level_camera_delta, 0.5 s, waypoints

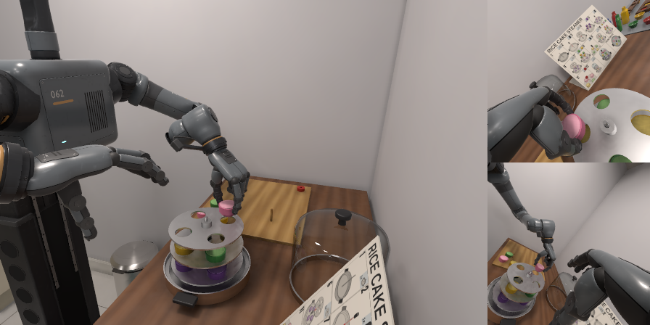R -183 212 391, 35 86 37, 60 -50 62, 96, tips 17 -13 122, 29 106 123, 6 107 125, -18 107 121. L -31 357 648, 1 100 0, -78 1 62, 28, tips 16 -15 124, 26 -73 125, 6 -45 63, -14 -43 57. Base. Camera 544, 0 35 94, 100 -1 0

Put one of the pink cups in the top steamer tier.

R500500500 L500507500499501500485t502489499i499510498m500500500r500500500 B500500500
